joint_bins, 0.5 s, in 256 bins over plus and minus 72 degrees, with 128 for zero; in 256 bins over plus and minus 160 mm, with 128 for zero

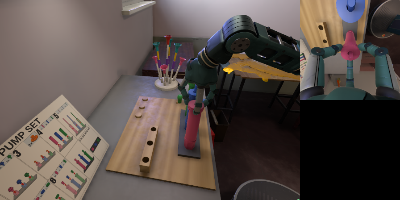R joints -33 32 78 -26 -80 -140, 542 240 229, 0 -1 -100, -99 17 0, 45, tips 0 -31 152, 28 16 152, -26 15 152. Torso joints 840. Base. Camera 437 687 549, 45 -69 -56, -85 -53 -2

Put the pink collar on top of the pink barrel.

134 124 134 161 139 77 52 128 127 128 129 128 129 127 129 129 128 128 128 128
